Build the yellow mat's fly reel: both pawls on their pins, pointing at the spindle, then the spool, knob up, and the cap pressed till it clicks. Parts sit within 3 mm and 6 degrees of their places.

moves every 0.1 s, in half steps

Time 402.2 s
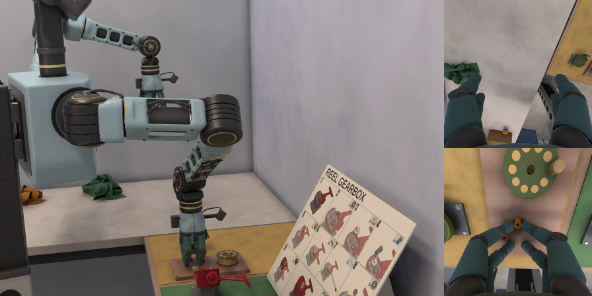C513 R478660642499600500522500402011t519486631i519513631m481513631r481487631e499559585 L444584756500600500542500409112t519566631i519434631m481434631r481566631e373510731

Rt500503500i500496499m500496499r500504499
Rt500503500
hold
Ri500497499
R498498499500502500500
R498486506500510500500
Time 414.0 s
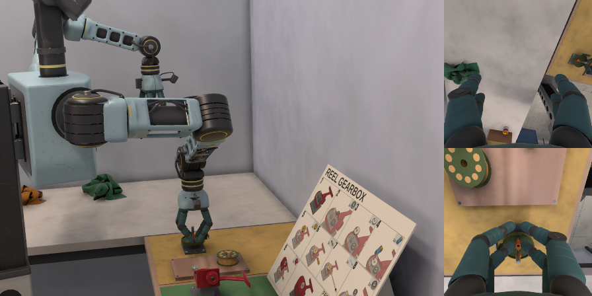C513 R478653666500600500402500482007t519488631i519512631m481512631r481488631e493560601 L444584756500600500542500409112t519566631i519434631m481434631r481566631e373510731

hold
R499502497m500496499
R499506497
R499508497
R499508497
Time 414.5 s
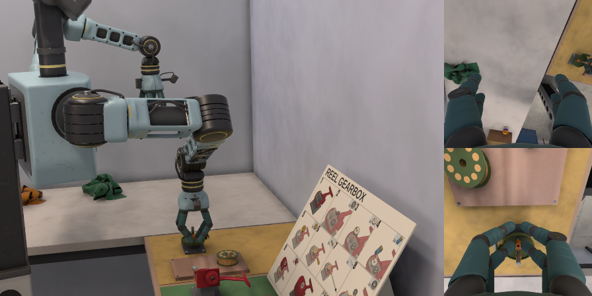C513 R478654666500600500402500482007t519488631i519512631m481512631r481488631e493560601 L444584756500600500542500409112t519566631i519434631m481434631r481566631e373510731

R499510497m500496499
R499510497r500503499
R499510497
hold
R499504497
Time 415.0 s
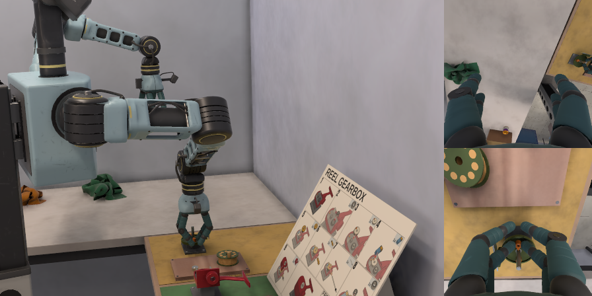C513 R478656666500600500402500482007t519488631i519512631m481512631r481488631e493562602 L444584756500600500542500409112t519566631i519434631m481434631r481566631e373510731

Rt500495500i500504500m500500499r500499500
Rm500501499r500498500
Ri500504500m500502499r500497500
Rr500497500
Rm500502500r500497500
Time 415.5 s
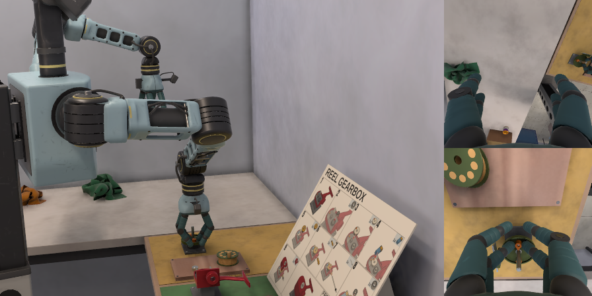C513 R478656666500600500402500482016t519484631i519516631m481514630r481486631e493562602 L444584756500600500542500409112t519566631i519434631m481434631r481566631e373510731

Rr500497500
R499500497m500502501r500496500
hold
Rr500496501
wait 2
R498486496r500496502
R501470496500498500500t500499500i500501500m500503501r500494502
R504446491500490500500m500503500
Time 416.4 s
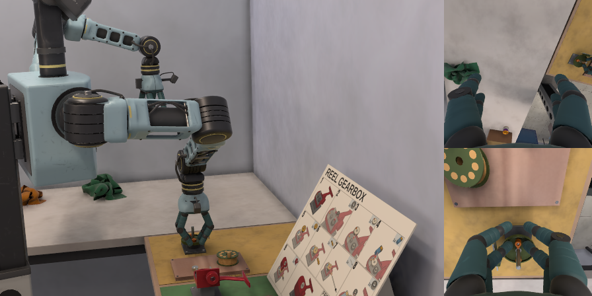C513 R478655666500600500402500481017t519483631i519517631m481516631r481482631e493561601 L444584756500600500542500409112t519566631i519434631m481434631r481566631e373510731

R512428486500478500500t500495500i500505500m500506500r500495500
R522426474500454500500m500504500r500498500
R534432463500432500500t500495500i500505500m500504500r500498500
R545448451500412500500t500494500i500506500m500506500r500495500
R552464443500400500500
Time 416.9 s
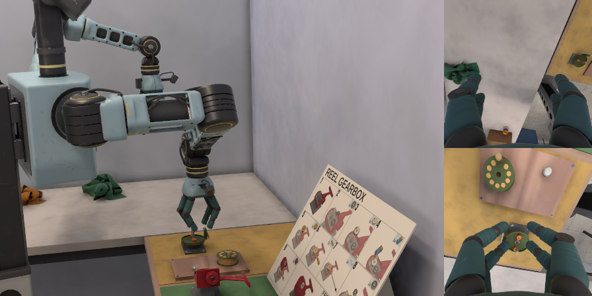C513 R483642662500600500412500452030t519477632i519523631m481523631r481477632e496553594 L444584756500600500542500409112t519566631i519434631m481434631r481566631e373510731

R557482440500392500500t500492500i500508500m500508500r500492500
R557500440500390500500t500496500i500505500m500505500r500496500e513494444
R554520440498392499500t500492500i500509500m500509500r500492500e509500453
R552536443498396499500t500496500i500505500m500505500r500495500
R546548449499406497500t500493500i500508500m500508500r500492500
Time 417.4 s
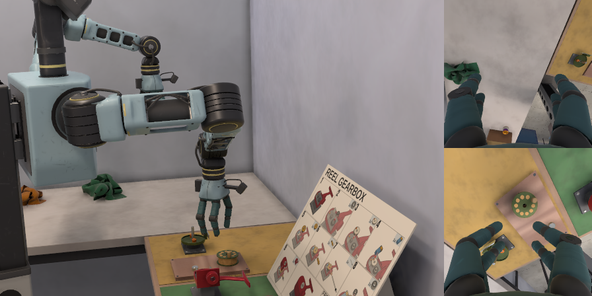C513 R493642651499600500459500409047t519468632i519531631m481531632r481469632e499552583 L444584755500600500542500409112t519566631i519434631m481434631r481566631e373510731

R542554456500420500500i500505500m500505500
R531552465501438498500t500495500i500505500m500505500r500495500
R521546473500456500500
R512532482501472498500
R507522490
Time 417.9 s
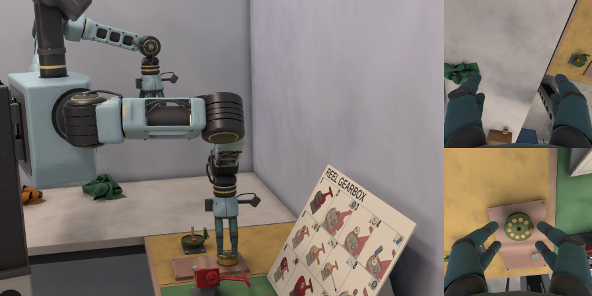C513 R500652644500600500507500400060t519461632i519538631m481538631r481462632e500556579 L444584755500600500542500409112t519566631i519434631m481434631r481566631e373510731

hold
hold
R499502497500500500500
hold
hold
hold
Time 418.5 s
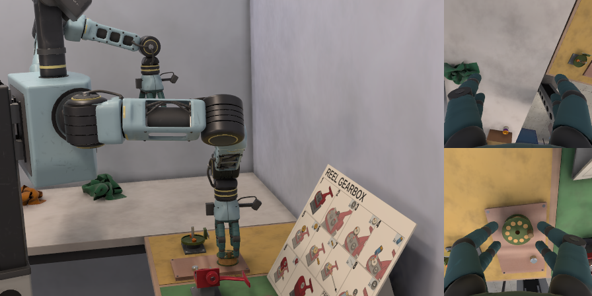C513 R500654644500600500509500400061t519461632i519538631m481538631r481462632e500557579 L444584756500600500542500409112t519566631i519434631m481434631r481566631e373510730

R498510499
R497520498500502500500
R497528498
R497530498
R498526499
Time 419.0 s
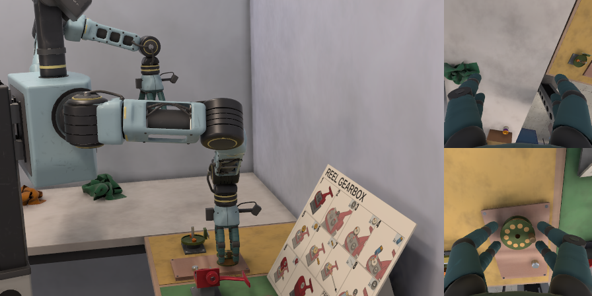C513 R500658644500600500508500400061t519461632i519538631m481538631r481462632e499560580 L444584756500600500542500409112t519566631i519434631m481434631r481566631e373510730

R498520499
hold
R499504497
hold
Rt500505500i500494500m500494500r500505500
Rt500511500i500488500m500488500r500511500
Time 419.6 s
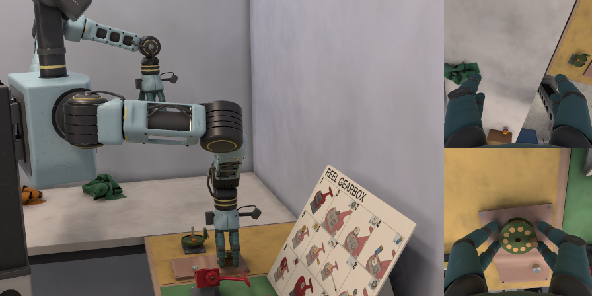C513 R500660644500600500508500400061t519461632i519538631m481538631r481462632e499561581 L444584756500600500542500409112t519566631i519434631m481434631r481566631e373510730

Rt500511500i500488500r500512500
Rt500512499i500489499m500488499r500512499
Rt500504499i500494499m500494499r500506499
Rt500503499i500495499m500495499r500505499
Ri500495499r500504499
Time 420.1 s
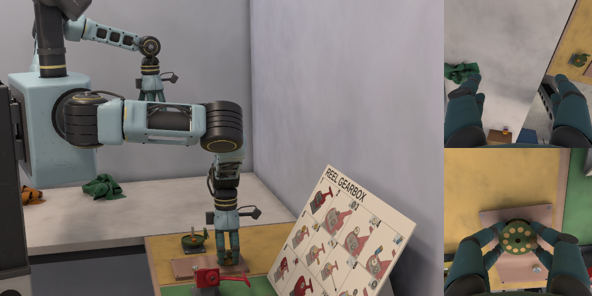C513 R500660644500600500508500400036t519474631i519526631m481526631r481474631e499561581 L444584756500600500542500409112t519566631i519434631m481434631r481566631e373510730

hold
R499496497
R499484497
R498468499
R493444507
R482424519
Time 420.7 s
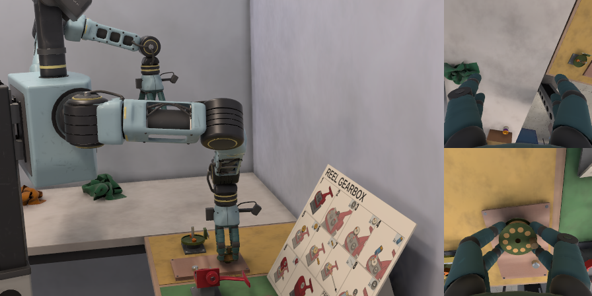C513 R500657644500600500508500400036t519474631i519526631m481526631r481474631e499559580 L444584756500600500542500409112t519566631i519434631m481434631r481566631e373510730

R465418542
R449420562
R434434581e487476570
R427448595e479480585
R423468598
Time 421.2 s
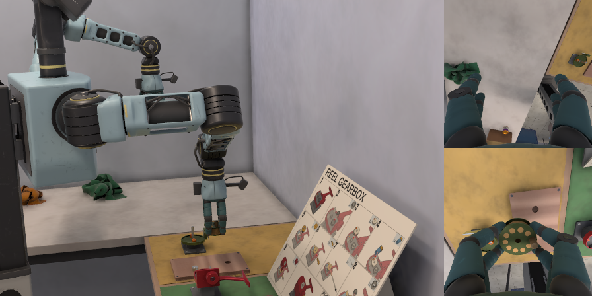C513 R491642656500600500508500400036t519474631i519526631m481526631r481474631e498553588 L444584756500600500542500409112t519566631i519434631m481434631r481566631e373510731

R424482596
R432496584
R441504571
R455510554
R466512540
